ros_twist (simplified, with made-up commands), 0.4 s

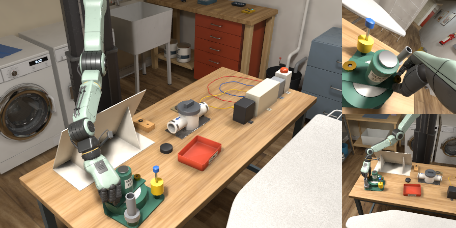R 726 -264 925, -4 -1 -100, 99 13 -4, 14, tips 19 33 148, 21 79 151, 9 53 84, -14 50 76. Base. Camera 1600 -531 1819, -73 43 -53, 51 86 -1

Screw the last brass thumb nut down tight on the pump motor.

twist: {linear: {x: 0.000, y: 0.000, z: 0.000}, angular: {x: 0.00, y: 0.00, z: 0.00}}
gripper: {position: 0.004}
thumb: {thumb_x: -0.048, thumb_y: 0.023, thumb_z: 0.001}
index: {index_x: 0.044, index_y: -0.022, index_z: 0.001}
middle: {middle_x: 0.000, middle_y: 0.000, middle_z: 0.000}
ring: {ring_x: 0.000, ring_y: 0.000, ring_z: 0.000}
cmd_vel: {linear: {x: 0.000, y: 0.000}, angular: {z: 0.000}}
